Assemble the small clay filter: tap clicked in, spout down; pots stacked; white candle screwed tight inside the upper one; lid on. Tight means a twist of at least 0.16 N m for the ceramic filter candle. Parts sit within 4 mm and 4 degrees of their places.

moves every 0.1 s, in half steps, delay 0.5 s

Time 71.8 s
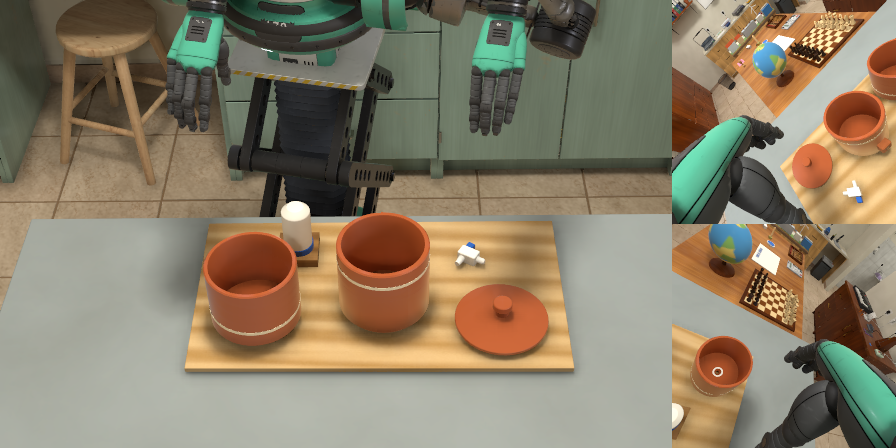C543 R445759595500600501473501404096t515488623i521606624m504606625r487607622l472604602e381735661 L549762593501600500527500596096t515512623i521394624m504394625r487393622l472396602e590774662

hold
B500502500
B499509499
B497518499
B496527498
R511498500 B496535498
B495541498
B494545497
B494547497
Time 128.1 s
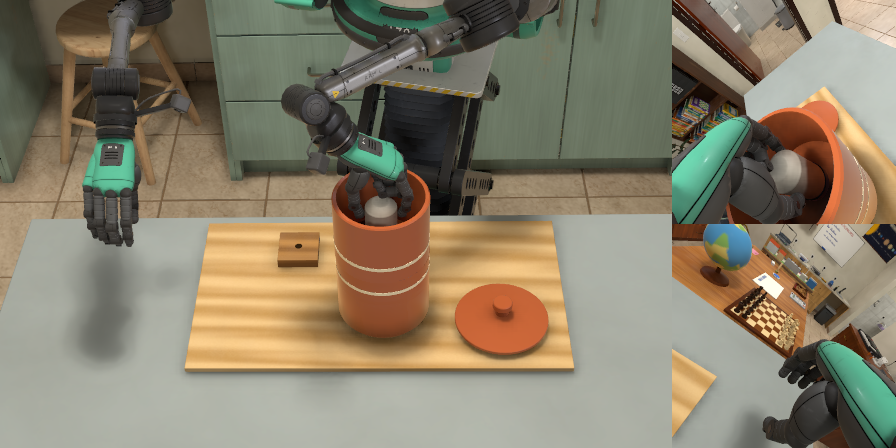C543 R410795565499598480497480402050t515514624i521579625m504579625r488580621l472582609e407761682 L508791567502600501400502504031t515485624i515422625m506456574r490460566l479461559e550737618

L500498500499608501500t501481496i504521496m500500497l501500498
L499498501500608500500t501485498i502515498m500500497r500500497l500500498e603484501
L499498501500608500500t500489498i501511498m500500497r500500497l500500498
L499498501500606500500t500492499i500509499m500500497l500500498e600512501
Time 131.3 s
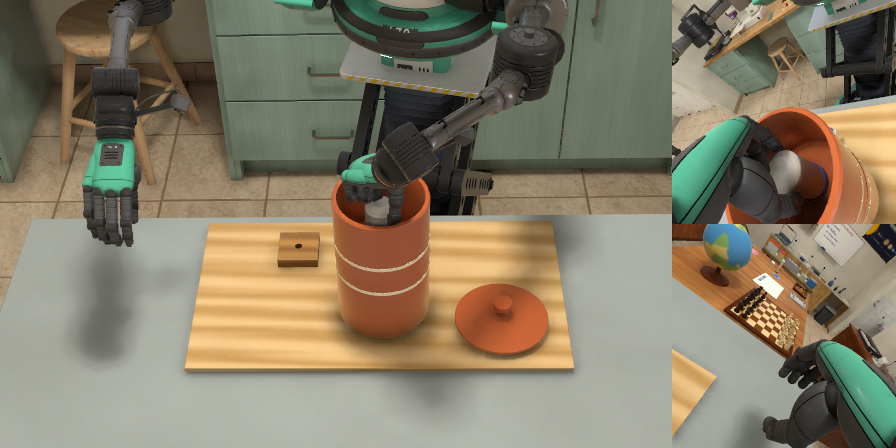C543 R410795565499598480497480402050t515514624i521579625m504579625r488580621l472582609e407762682 L507791567502600499553499415031t514485625i514422626m506455564r490458557l478459552e570754608

L499496501500398503500i500500499m500500506r500503504l500501502e575468527
L499496501500400503500m500500505r500502504l500502503
L499496501499404501500m500500504
L499498501499406501500l501501503e503446517
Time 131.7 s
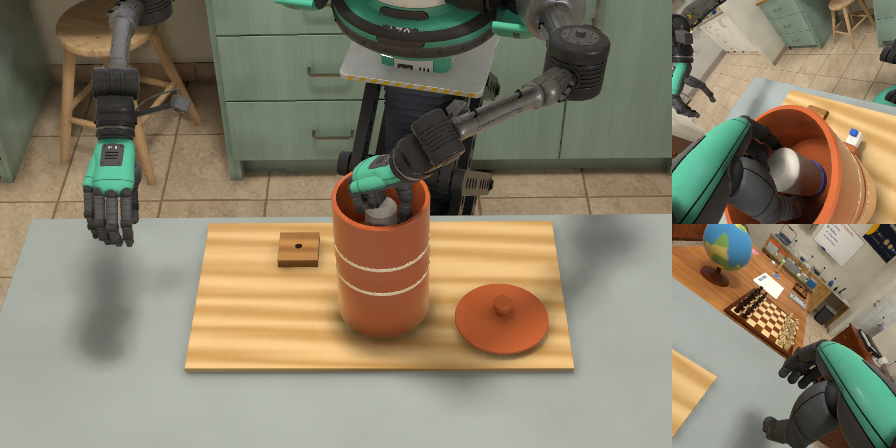C543 R411795564499598480497480402050t515514624i521579625m504579625r488580621l472582609e407762682 L508792567503600500593497463037t514489625i515418626m506456565r490458558l478459552e594752609

L499498501500404503500m500500501r500499502
L499498501501402501500
L499498501500398500500e441454500
L500498500500396500500l500500501
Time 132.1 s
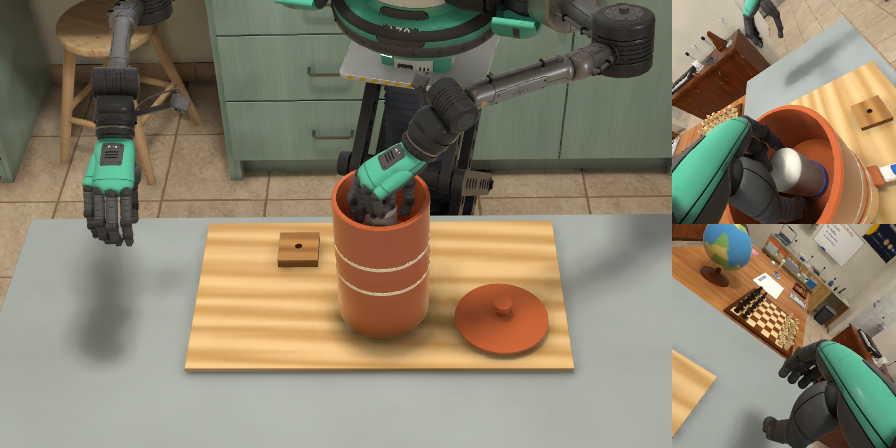C543 R410795565499598480497480402050t515514624i521579625m504579625r488580621l472582609e407761682 L508792568502600501593498537038t515489625i515417625m506456572r490461563l478461557e606744614

L500498500500396500500e412466497
L500500500501396499500
L500500500500394497500
L499500501501396499500e394502499
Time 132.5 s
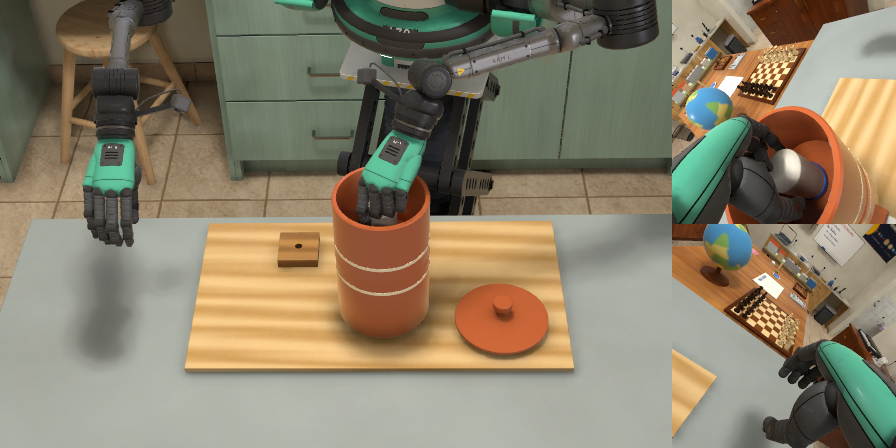C543 R410795565499598480497480402050t515514624i521579625m504579625r488580621l472582609e407762682 L508792568501600501545499589038t515489625i515417625m506456574r490460565l479461559e599734616

L497500503501408499500
L499500504501422499500
L501502504501452499500
hold
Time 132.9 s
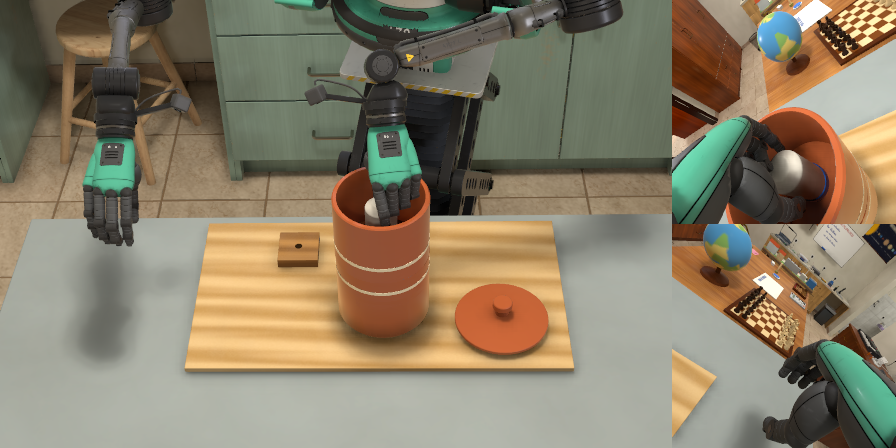C543 R410795565499598480497480402050t515514624i521579625m504579625r488580621l472582609e407762682 L509791567500600500470500595038t515489625i515417625m506456574r490460566l479461560e580729615

hold
hold
L499498501501504499500t500498500i500503501
L497498500501506499500t500496500i500506501
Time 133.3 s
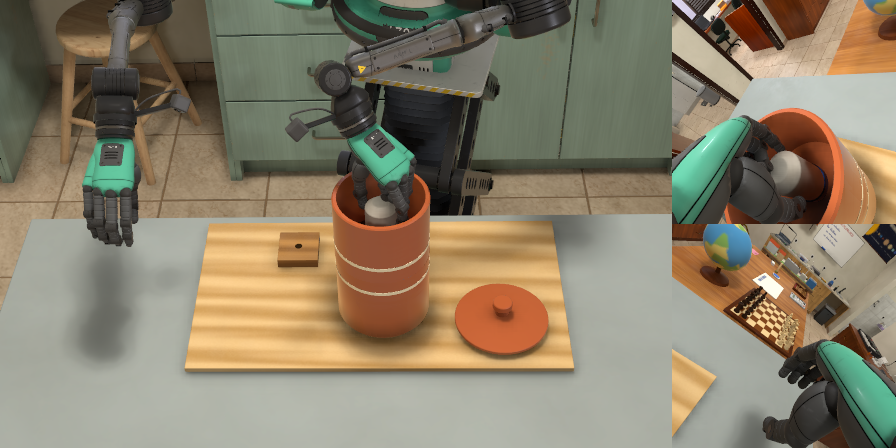C543 R410795565499598480497480402050t515514624i521579625m504579625r488580621l472582609e407761682 L508791567501600499419501559038t515489625i515417625m506456574r490460566l479461560e565732615

L499498501t500496500i500505500
L500498503500504500500t500496500i500505500
L500498503500504500500t500496500i500506500
L499498501500508500500i500501500
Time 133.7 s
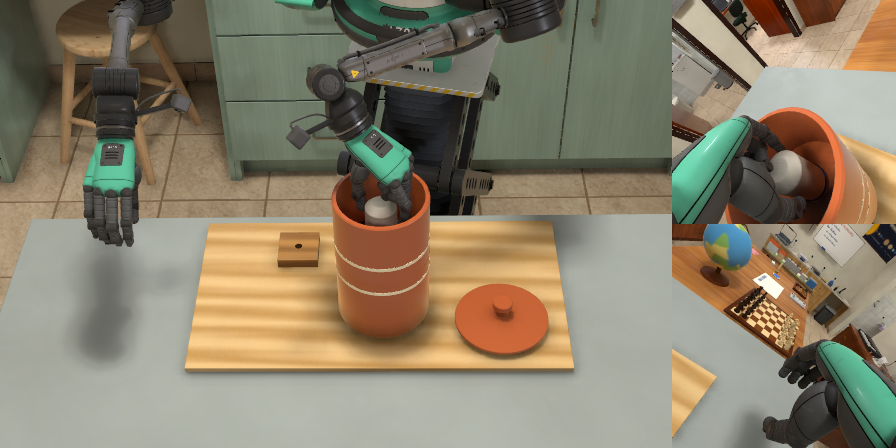C543 R410795565499598480497480402050t515514624i521579625m504579625r488580621l472582609e407761682 L508791567501600500418501557038t515489625i515417625m506456574r490460566l479461560e565732615

L499500501500530500500t500501500i500502500e524488501
L499504501500556500500t501488498i502514497m500500499r500500499l500499499
L500504500500580500500t502476494i504528493m500500497r500500497l501500497e574484500
L500504500501598501500t503466490i505536488
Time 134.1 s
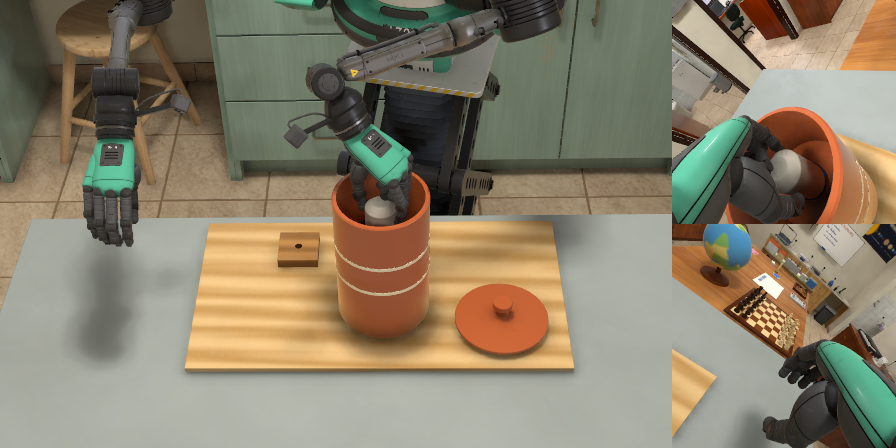C543 R410795564499598480497480402050t515514624i521579625m504579625r488580621l472582609e407761682 L508791567502600500420502559031t515485625i515422626m506456574r490460566l479461560e566732615

L499506501501608501500i505535489m500500497r500500497l501500497e602506500
L499506501500610500500t503467490m500500497r500500497l501500497
L499506501500610500500i506535489m500500497e593530503
L499506501500608500500m500500497r500500497l500500498
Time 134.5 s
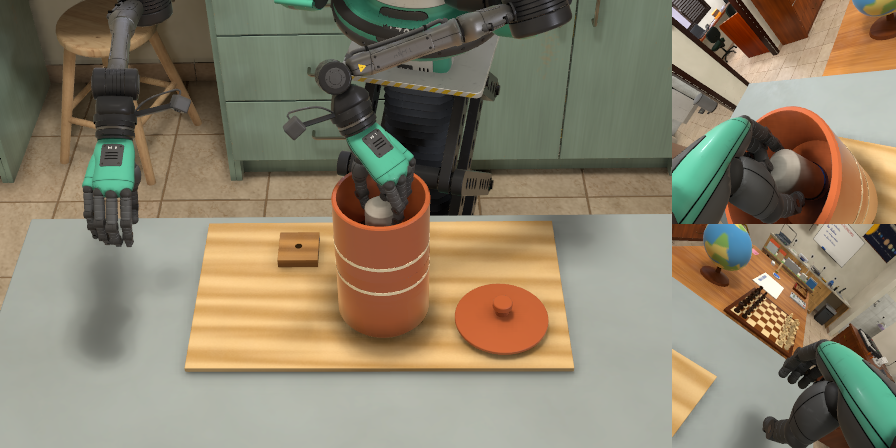C543 R410795565499598480497480402050t515514624i521579625m504579625r488580621l472582609e407761682 L508792567502600500441501580028t515483624i514423625m506456573r490460565l479461559e575729615

L500506500501602501500m500500497r499500497l500500498
L500506500501596501500e541548496
L500506500500594500500m500500497r500499498l500499498
L499506501501592499500e501570482
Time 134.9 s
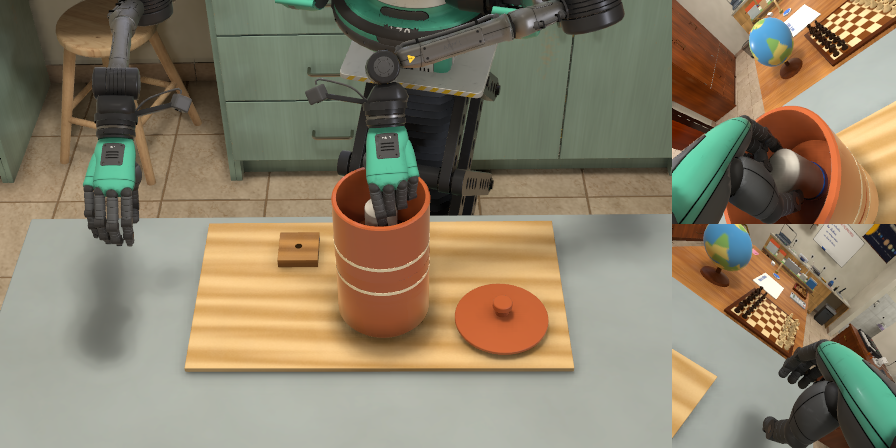C543 R411795565499598480497480402050t515514624i521579625m504579625r488580621l472582609e407762682 L508792568502600500517500599027t515482624i515424625m507456569r491460561l480461555e596732615

L500508500503588500500e483578475
L500508500503584500500m500499498r499499499l500499499
L500508500503572500500
L500508503503552500500
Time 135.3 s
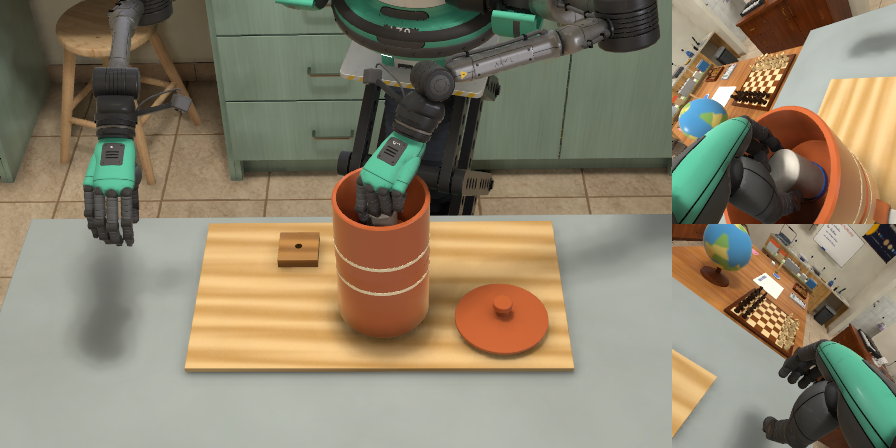C543 R410795565499598480497480402050t515514624i521579625m504579625r488580621l472582609e407761682 L508792568502600499580499560027t515482624i514424625m507456566r490460558l479461553e606742615

L499508504504536499500t498467490r500499499l500499499
L500508506504530499500
L501508504501530499500
L501508504501530499500
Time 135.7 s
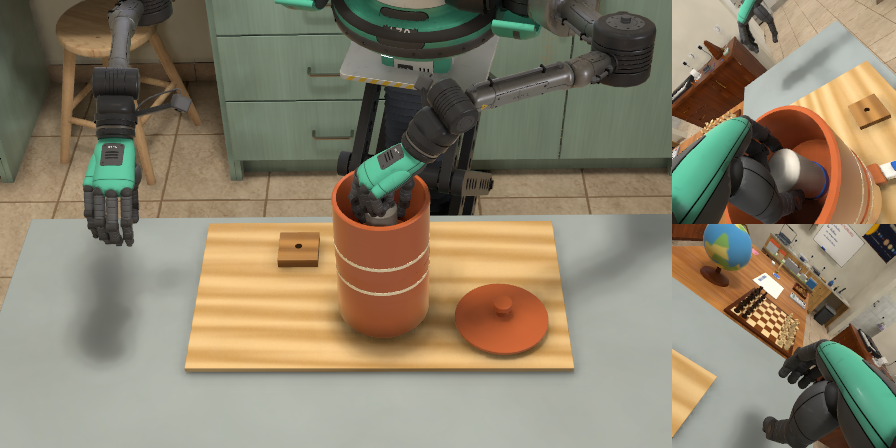C543 R410795565499598480497480402050t515514624i521579625m504579625r488580621l472582609e407762682 L507792568501600498600499501027t518482624i514424625m507455563r490459557l479459552e601754610

L501508501503526497500t495467490r500499500
L501508501504520499500
L503508503504514499500
L501508501501512499500
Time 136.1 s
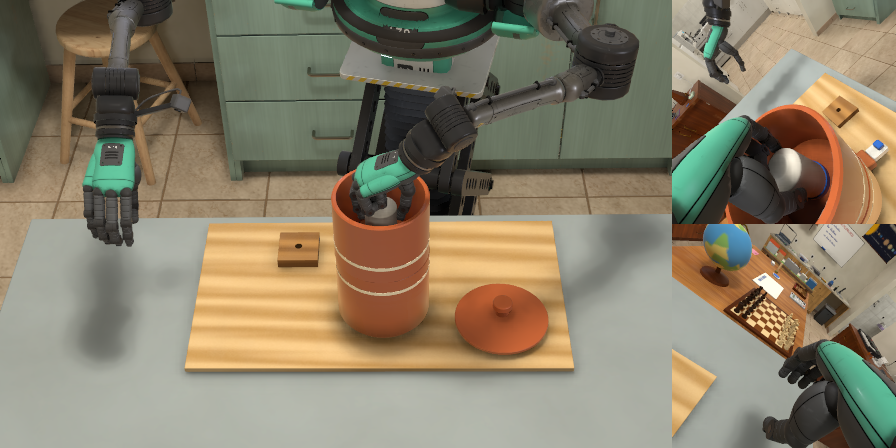C543 R410795565499598480497480402050t515514624i521579625m504579625r488580621l472582609e407762682 L507792568500600498597499474027t520482624i514424625m507455563r490458556l478458551e595756609

L501508501501512499500t493467490i506536488
L500508503503510497500
L500508503503510497500e487496499
L500508503501512499500
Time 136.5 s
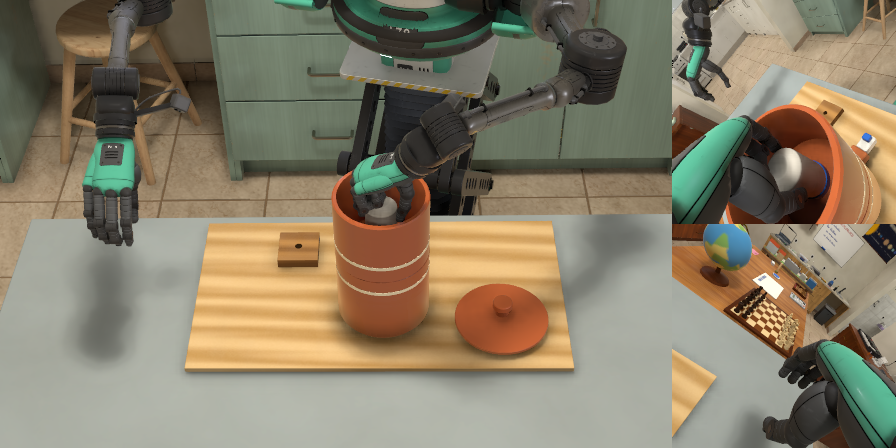C543 R410795565499598480497480402050t515514624i521579625m504579625r488580621l472582609e407762682 L507792568500600499591499459027t520482624i514424625m507455563r490457556l478458551e591757608

L501508501503512500500t492467490
L500508500504512499500
L500508500503512497500
L500508503501512499500
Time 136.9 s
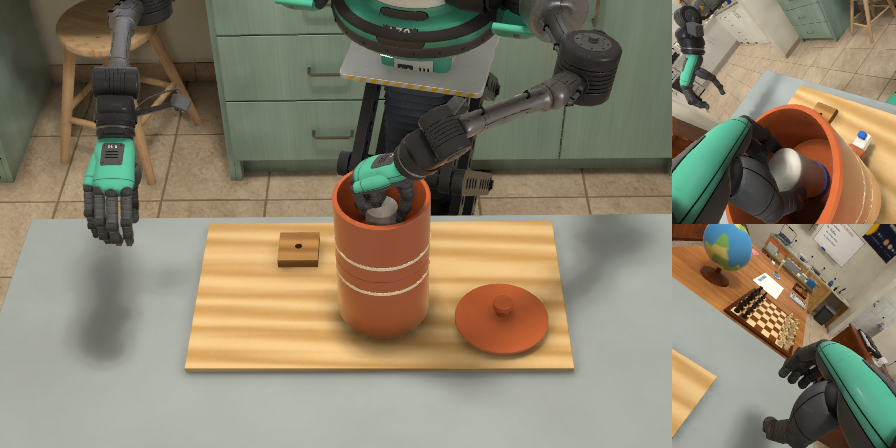C543 R410795565499598480497480402050t515514624i521579625m504579625r488580621l472582609e407762682 L508792568501600498588499453027t520482624i514425625m507455563r490457556l478458551e589756608

L500508503501510499500t491467490
hold
hold
L501506501t494479495i504523495
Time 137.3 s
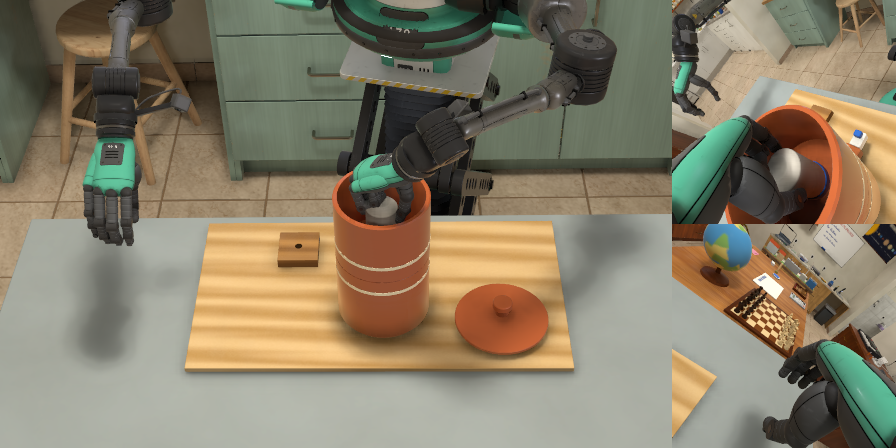C543 R410794565499598480497480402050t515514624i521579625m504579625r488580621l472582609e407762682 L508792568500600499585499447027t519482624i514424625m507455563r490457556l478458551e587756607

L501502501t500496500i501504500
L500492500t502501500i500499500
L500476500t501501500i500499500
L500452503t500502500i500499500
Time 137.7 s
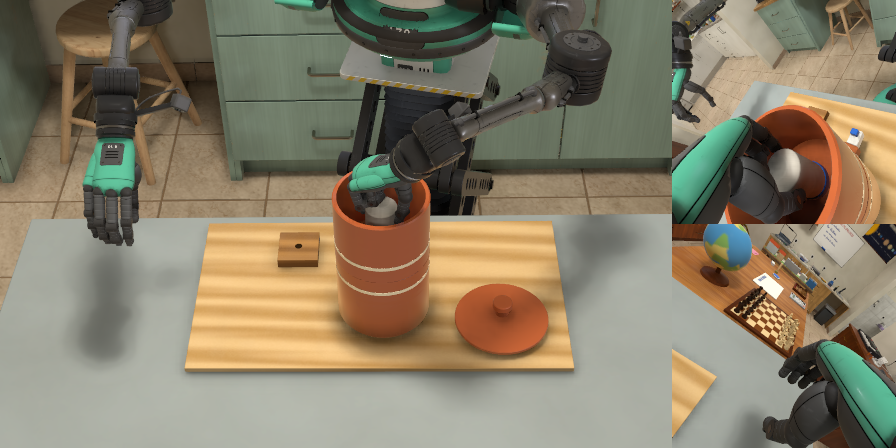C543 R410795565499598480497480402050t515514624i521579625m504579625r488580621l472582609e407762682 L507792568500600498582499443027t517482624i514424625m507455563r490457556l478458551e586756607

L504436504t500502500i500499500
L521438499500496500500t499508500i500494500m500501503r500501502l500501502e504468504
L542448491500492500500t498506500i501495500m500501506r500501504l500501503
L578466484501484499500m500500507l501502506
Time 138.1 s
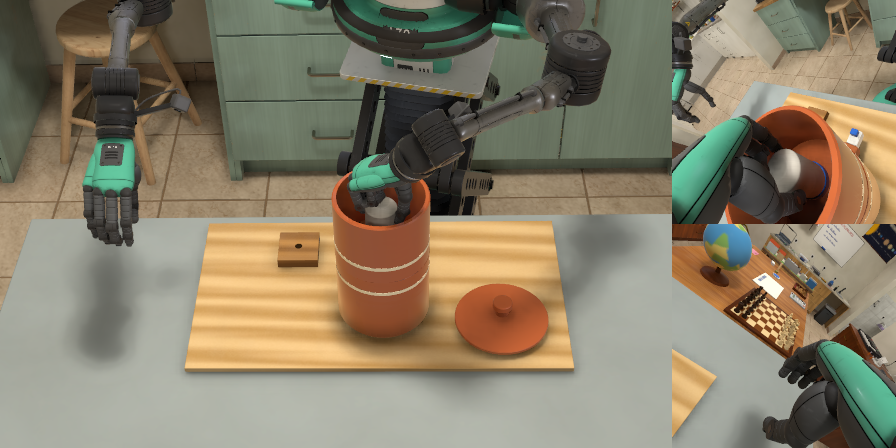C543 R410795564499598480497480402050t515514624i521579625m504579625r488580621l472582609e407762682 L507791567501600499582499443030t518484624i513422625m507455563r490457556l478458551e585755607

L607484477503478500500t498500500m500500506r500501507l500500504
L619500474503474500500i501500500m500500506r500501505l500500502e591504520
L616518477501472499500r500501505l500500502
L598548481500472500500t499500500
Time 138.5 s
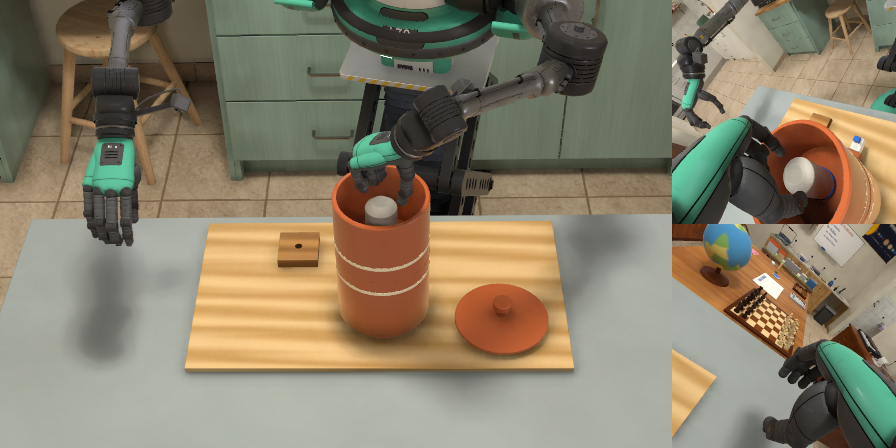C543 R410794565499598480497479402050t515514624i521579625m504579625r488580621l472582609e407762682 L510778567501600498583498444036t518488624i513418625m507456564r490458557l478459552e586749608

L578580484501472499500
L555602487501472499500l500500502
L537614491500474500500e552536527
L528620494501476501500
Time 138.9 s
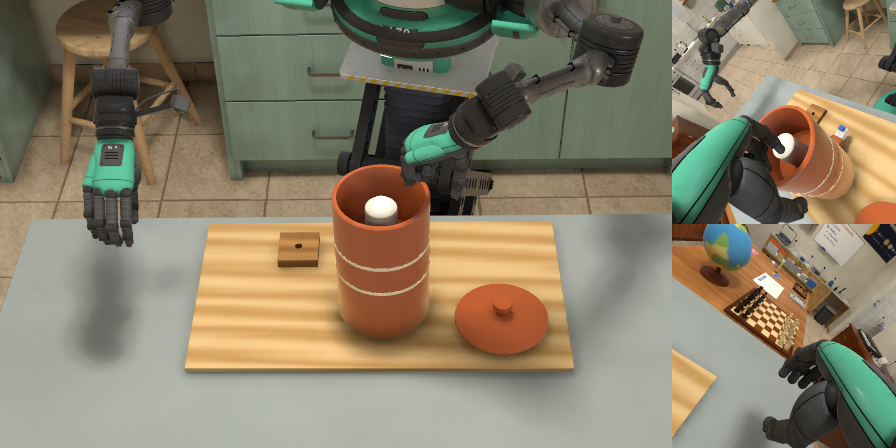C543 R411794564499598480497480402050t515514624i521579625m504579625r488580621l472582609e407761682 L533776562501600500591499459039t516490624i515417625m507456572r490459564l478460556e605751612

L527618496501476501500l501501501
L524608496500478500500
L521596496500480500500
L516570499500486500500
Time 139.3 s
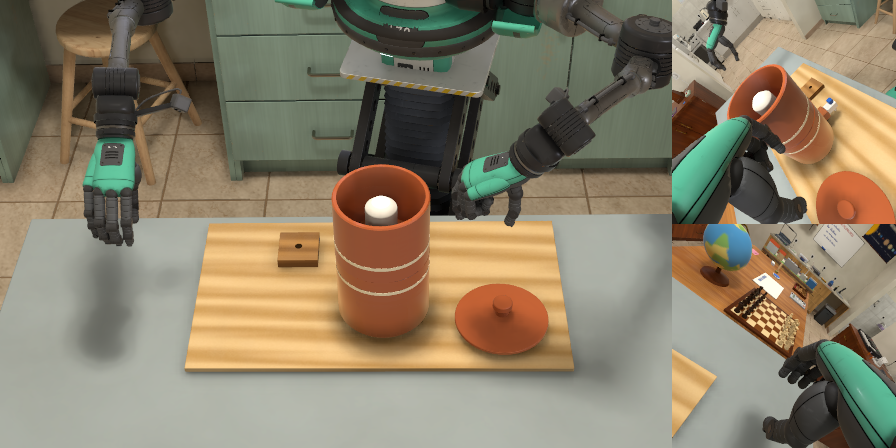C543 R410795565499598480497480402050t515514624i521579625m504579625r488580621l472582609e407761682 L548794559501600501598499479039t515490624i515417625m507456574r490460566l478460558e619759618

L510542499499492499500
L504518499
hold
hold
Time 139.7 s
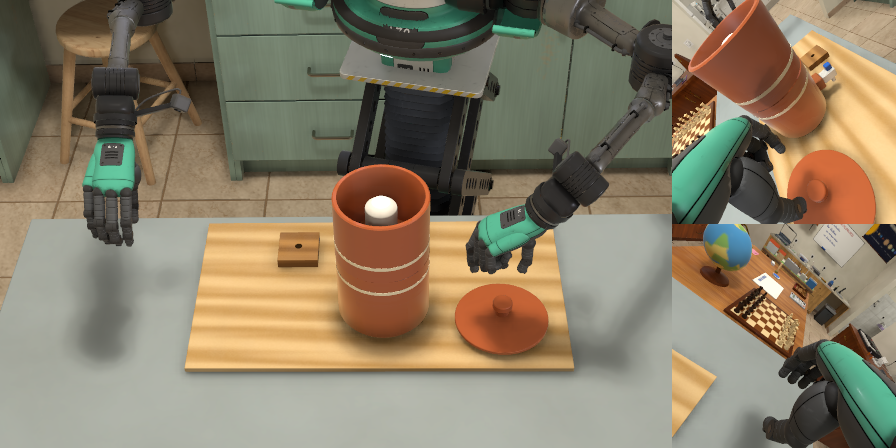C543 R410795565499598480497480402050t515514624i521579625m504579625r488580621l472582609e407761682 L553819558500600502600500496039t515490624i515417625m507456574r490460566l479461560e624767622

hold
hold
hold
L499498501
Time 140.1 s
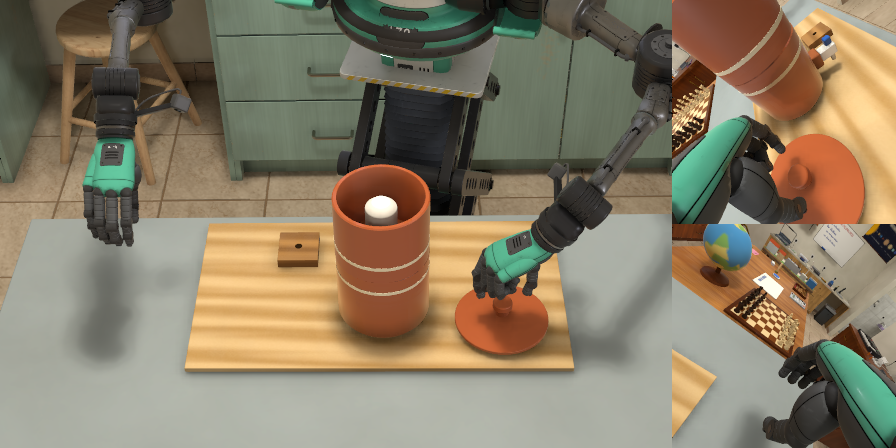C543 R410795565499598480497480402050t515514624i521579625m504579625r488580621l472582609e407761682 L555827558501600502600499502039t515490624i515417625m507456574r490460566l479461560e625769623

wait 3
L500508500500498500500t500495500i500505500e500496500
L500518500e500498500
L500526500499498501500i500505500
L500528500t500496500i500505500
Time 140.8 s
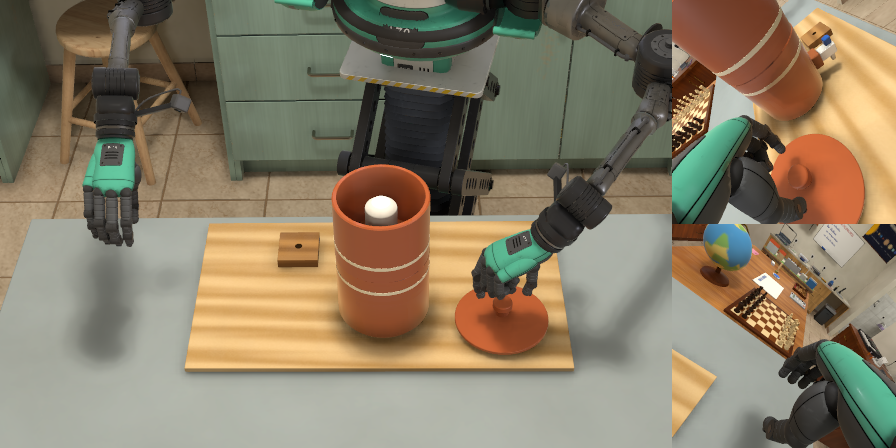C543 R410795565499598480497480402050t515514624i521579625m504579625r488580621l472582609e407761682 L555827558501600501600499502039t515490624i515417625m507456574r490460566l479461560e625769623

L501524499i500505500
L500520500t500496500i500505500
L500512500t500496500i500505500
Lt500496500i500505500
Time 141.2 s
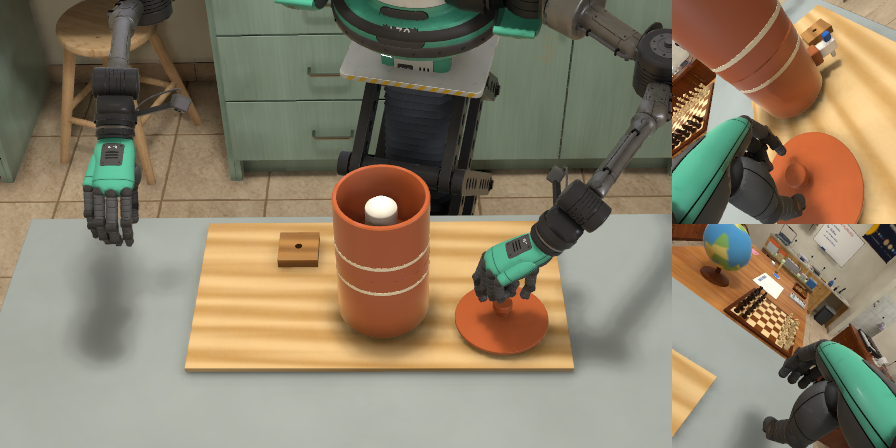C543 R410795565499598480497480402050t515514624i521579625m504579625r488580621l472582609e407762682 L555830558500600501600500503032t515486624i515421625m507456574r490460566l479461560e625769623

Lt500496500i500505500
Lt500496500i500505500
Lt500495500i500505500
Lt500495500i500501500
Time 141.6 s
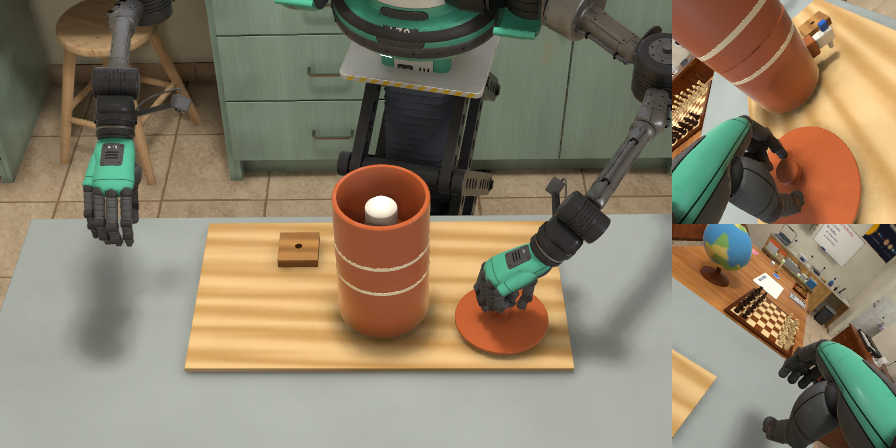C543 R410795565499598480497480402050t515514624i521579625m504579625r488580621l472582609e407762682 L555835558500600501600500503025t515482624i515427625m507456574r490460566l479461560e625771623

Lt500495500i500499500
Lt500495499i500507499
Lt501488497i502516496m500500498r500500498l500500498
Lt501481494i503523492m500500497r500500497
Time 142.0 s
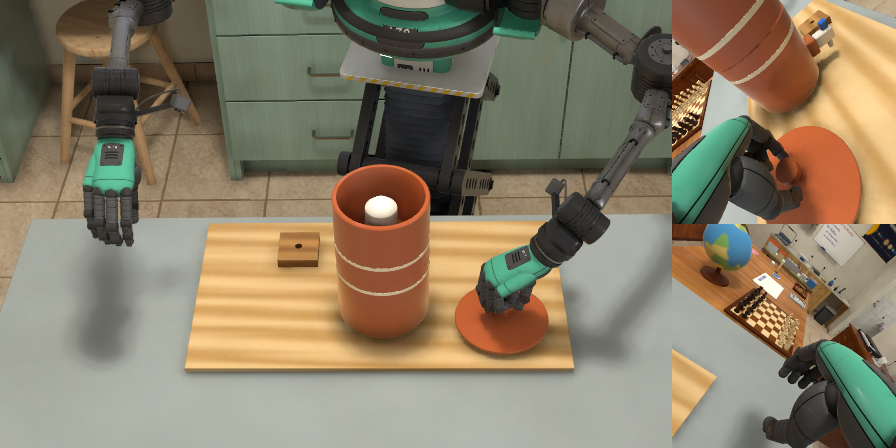C543 R410795565499598480497480402050t515514624i521579625m504579625r488580621l472582609e407762682 L555835558500600501600500503018t515477625i515432626m507456574r490460566l479461560e625771623

Lt502480494i504523492m500500497l501500497
Lt502478493i504523492m500500497r500500497
L501496501m500500497r500500497l501499497
L501484501m500500497
L500468500t502479494m500500497r500500497l500500498
L497450500m500500497l500500498
L496434501m500500497r500499497l500500498
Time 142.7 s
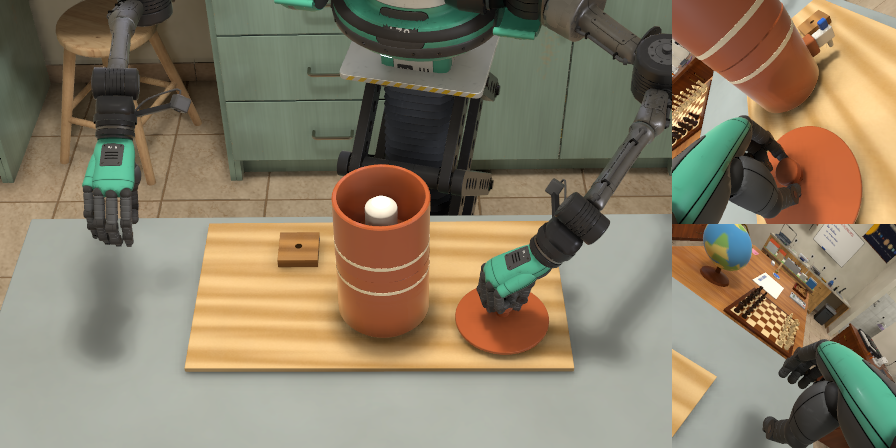C543 R410795564499598480497480402050t515514624i521579625m504579625r488580621l472582609e407762682 L555835558500600501600500503015t515475624i515434625m507456571r490460563l479461557e625771623

L494414503500498500500
L493398501m500500497l500499498e501466499
L493388501m500499498r499499498e499462499
L492384503e494466497
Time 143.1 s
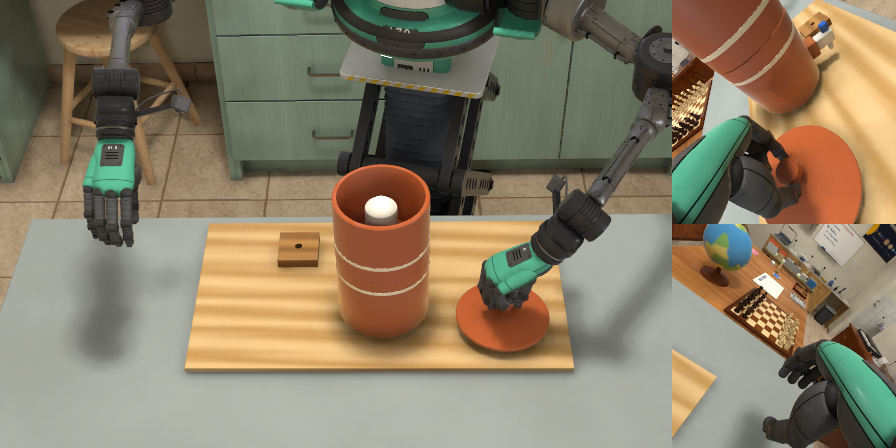C543 R410795564499598480497480402050t515514624i521579625m504579625r488580621l472582609e407762682 L555831558500600501600500503015t515475624i516434625m507456567r490460560l479460554e626769623

L490382504e489466492
L490384504r500498499l500499499e486466492
L489386503e480464489
L486384503e475462486
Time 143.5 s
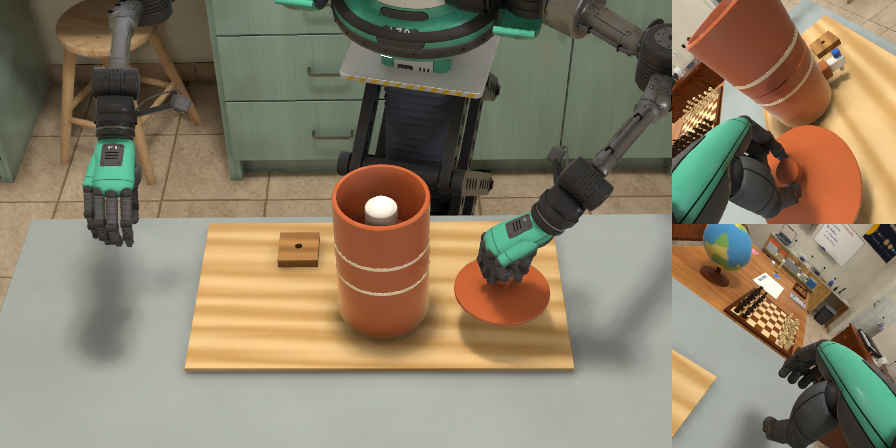C543 R410795564499598480497480402050t515514624i521579625m504579625r488580621l472582609e407762682 L554812558501600501600499504015t515475624i516434625m507456564r491459558l479460552e626763624

Re500498500 L470396507e466462486
L449408511e463460483
L422432519
L405470524
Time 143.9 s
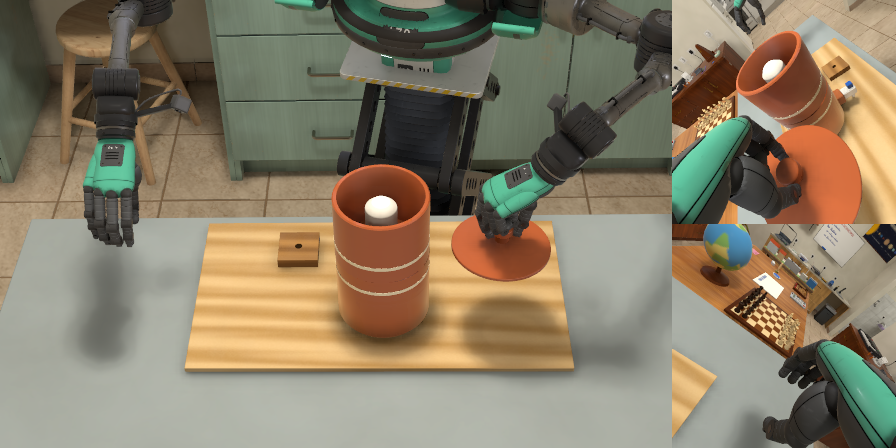C543 R410795564499598480497480402050t515514624i521579625m504579625r488580621l472582609e407761682 L552788558501600500600499504015t515475624i516434625m507455563r490458556l478459551e623755622

L393488523
L391502524
L395506526e452490483
L404504523e449488486
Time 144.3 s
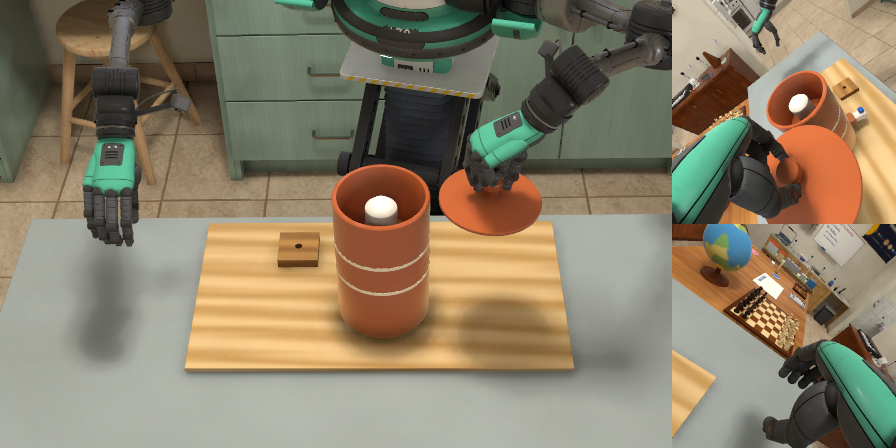C543 R410794564499598479497479402050t515514624i521579625m504579625r488580621l472582609e407762682 L544767559501600500600499504015t515475624i516435625m507455563r490457556l478458551e615748618

L429500517e459492490
L458500511e475496494
L482498504e490498499
hold
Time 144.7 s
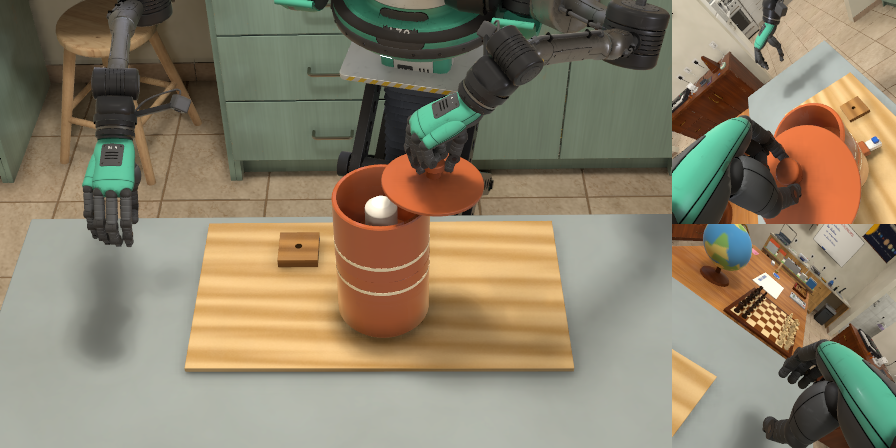C543 R410795564499598480497480402050t515514624i521579625m504579625r488580621l472582609e407761682 L521766565502600501600498504015t515475624i516435625m507455563r490457556l478458551e603745613

L501496501t503478493i503521493
hold
hold
hold
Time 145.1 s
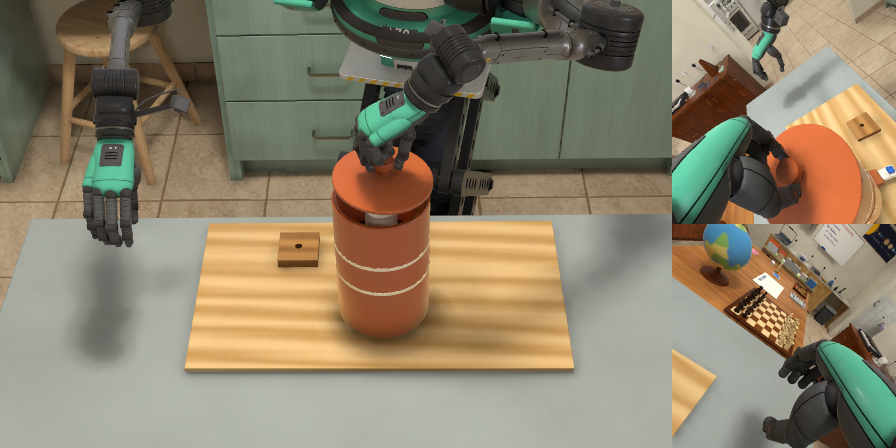C543 R410795564499598480497480402050t515514624i521579625m504579625r488580621l472582609e407761682 L507767568502600500600498504015t515475624i516435625m507455563r490457556l478458551e597744611

L499506501500500497500
L497514500501500493500
L496518499503500492500
L497518497501500493500
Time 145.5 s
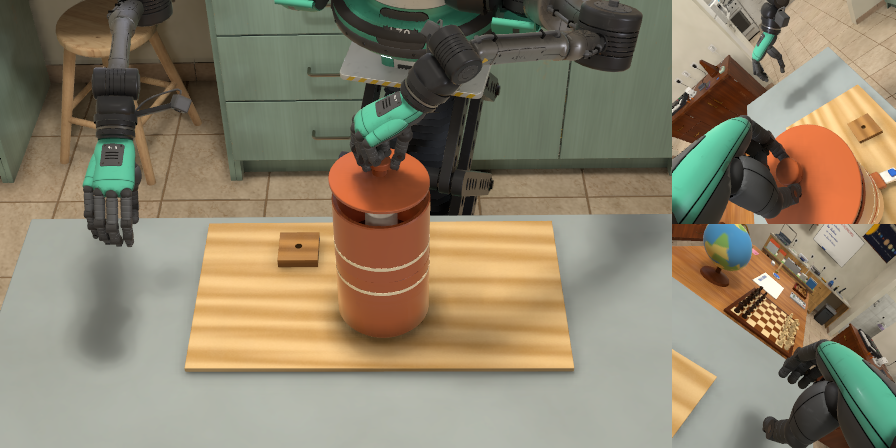C543 R410795564499598480497480402050t515514624i521579625m504579625r488580621l472582609e407762682 L507767568501600500600499504015t516475624i516435625m507455563r490457556l478458551e597744611

L500516500
L500514503
L501512501
L500510500
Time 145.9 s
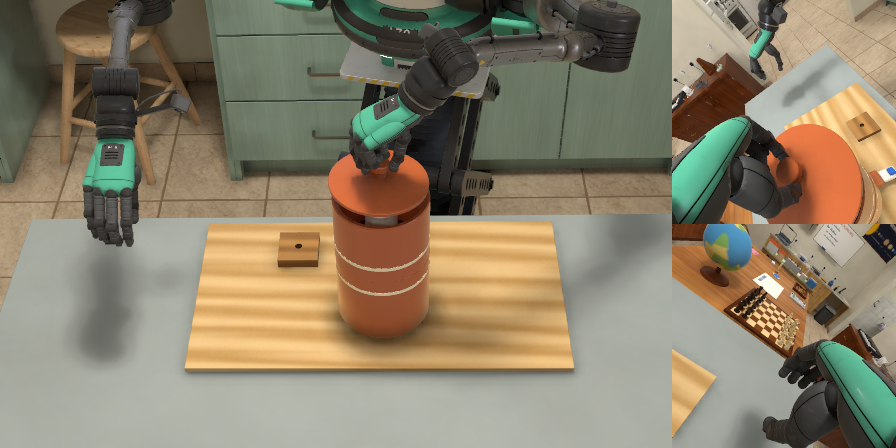C543 R410795564499598480497480402050t515514624i521579625m504579625r488580621l472582609e407762682 L507770567505600501600495504015t516475624i516435625m507455563r490457556l478458551e595745611

L499506501
hold
hold
hold
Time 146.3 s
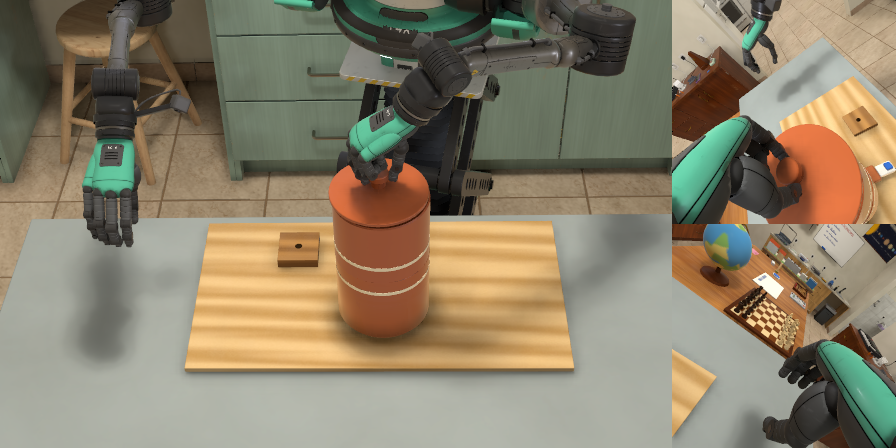C543 R410795564499598480497480402050t515514624i521579625m504579625r488580621l472582609e407762682 L507774567507600501600493504015t516475624i516435625m507455563r490457556l478458551e595746610

L500502500t501484496i501516495
L500498500t500495499i500506499
L500486500t500501500i500499500
L504470501t500501500i501499500
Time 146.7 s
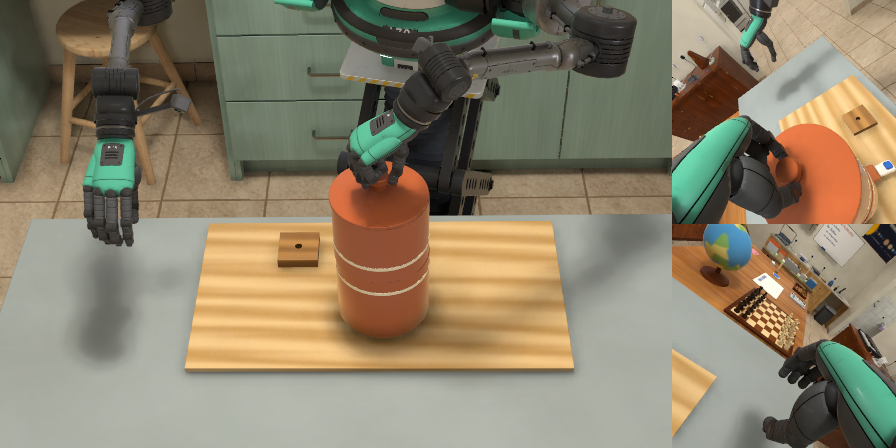C543 R410795565499598480497480402050t515514624i521579625m504579625r488580621l472582609e407762682 L507775567507600501600493504014t516474624i516435625m507455563r490457556l478458551e595746610

L520452508t500501500i501499500e513480507
L542450520t501502500i501499500e535480515
L569464530t500506500i500494500m500501502r500501501l500501501e564492521
L591484537t500511500i500489500m500501505r500501502l501503503e583508527
L596492539t499515500i499484500m500502507r500502506l500501504e589508535
L598498541t499515500i499484499m500501507r500501504l500501503
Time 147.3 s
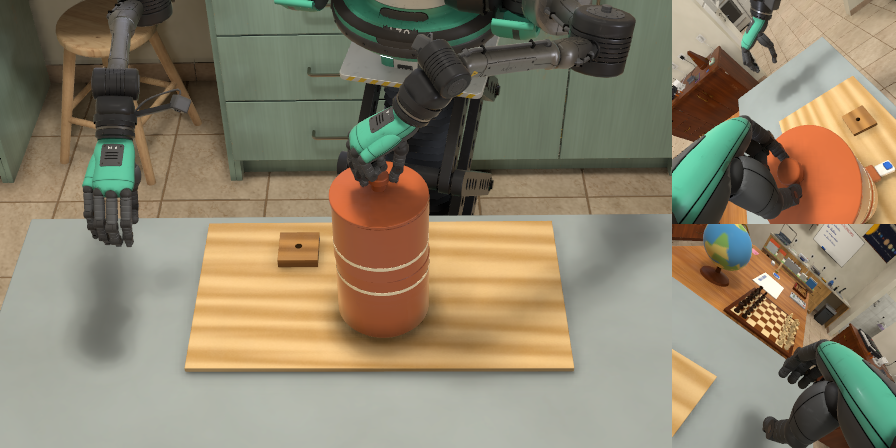C543 R410795564499598480497480402050t515514624i521579625m504579625r488580621l472582609e407761682 L507771567507600501600493504017t516476624i516432626m507455563r490457556l478458551e595744611

L598500541m499500506r500501507l500500506
L595498541r500501505
L595500541i500498500
L592500538m500500501r500500502
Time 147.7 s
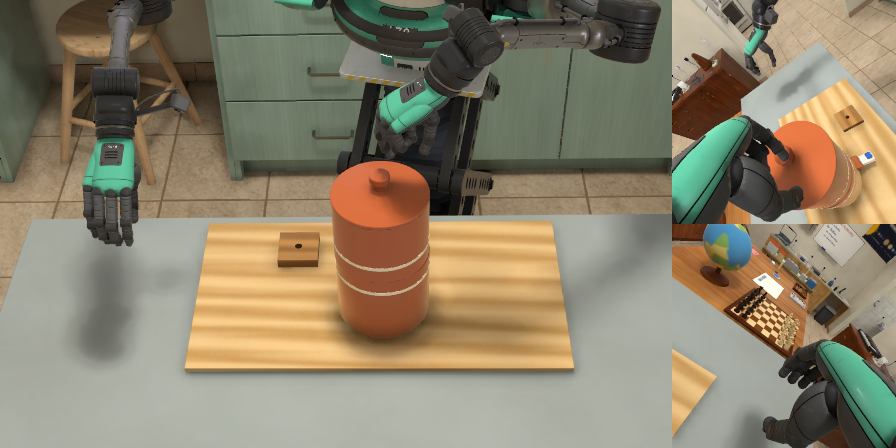C543 R410795565499598480497480402050t515514624i521579625m504579625r488580621l472582609e407761682 L523764574507600501600493505028t516483624i516424626m507456566r490458557l478460552e612744617

L569500530r500500501
L545500520
L523500508
hold
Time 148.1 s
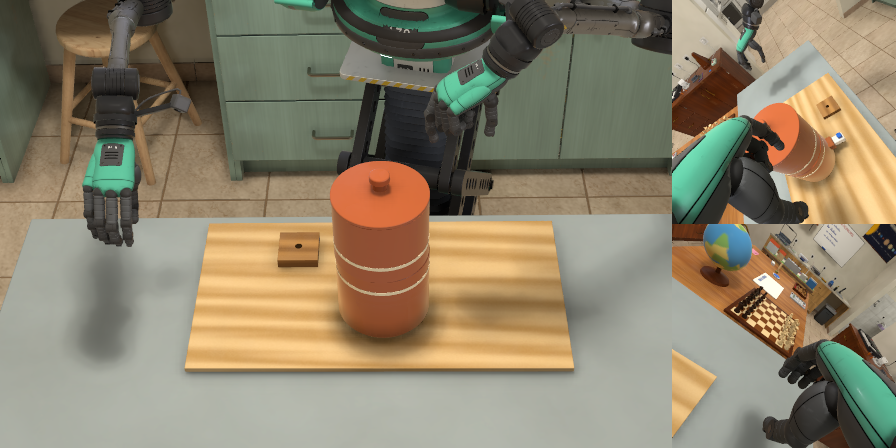C543 R410795565499598480497480402050t515514624i521579625m504579625r488580621l472582609e407761682 L544764583507600501600493505047t515496624i515411625m506457573r490460565l478461558e628749627

hold
hold
hold
hold
